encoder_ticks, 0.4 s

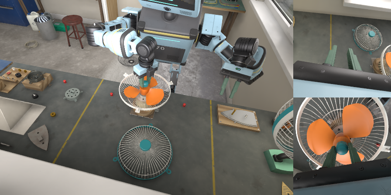R joints 134 19 -85 92 -78 98 -158, 503 -50 211, 0 1 -100, -79 62 0, 33. L joints 93 50 -22 117 -117 101 28, 563 316 296, 69 -15 -71, -21 -98 0, 30. Torso joints 343. Base. Camera 1091 66 797, -64 -11 -76, -22 97 4
3574,2268,1076,3092,1165,3162,249,33,3104,2622,1801,3378,713,3193,2372,30,343,0,0,2048

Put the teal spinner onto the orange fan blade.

3596,2268,1040,3095,1182,3134,701,0,3102,2623,1801,3377,713,3191,2371,30,344,0,0,2048
